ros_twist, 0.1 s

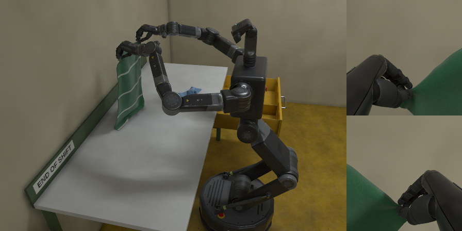R 682 -140 1307, 70 9 -71, 70 9 71, 0, tips 13 37 125, 18 54 126, 4 52 126, -12 47 122, -28 49 109. L 683 107 1307, 70 -10 -71, -70 10 -70, 0, tips 16 -38 125, 22 -52 126, 4 -52 126, -13 -47 122, -27 -49 109. Base. Camera -59 1486 1932, 26 -79 -56, -96 -29 -5

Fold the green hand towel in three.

right_twist: {linear: {x: -0.159, y: 0.003, z: -0.155}, angular: {x: -0.06, y: 0.64, z: 0.00}}
right_gripper: {position: 0.000}
right_thumb: {thumb_x: 0.000, thumb_y: 0.000, thumb_z: 0.000}
right_index: {index_x: 0.000, index_y: 0.000, index_z: 0.000}
right_middle: {middle_x: 0.000, middle_y: 0.000, middle_z: 0.000}
right_ring: {ring_x: 0.000, ring_y: 0.000, ring_z: 0.000}
right_little: {little_x: 0.000, little_y: 0.000, little_z: 0.000}
left_twist: {linear: {x: -0.157, y: -0.002, z: -0.153}, angular: {x: 0.08, y: 0.62, z: -0.04}}
left_gripper: {position: 0.000}
left_thumb: {thumb_x: 0.000, thumb_y: 0.000, thumb_z: 0.000}
left_index: {index_x: 0.000, index_y: 0.000, index_z: 0.000}
left_middle: {middle_x: 0.000, middle_y: 0.000, middle_z: 0.000}
left_ring: {ring_x: 0.000, ring_y: 0.000, ring_z: 0.000}
left_little: {little_x: 0.000, little_y: 0.000, little_z: 0.000}
cmd_vel: {linear: {x: 0.000, y: 0.000}, angular: {z: 0.00}}
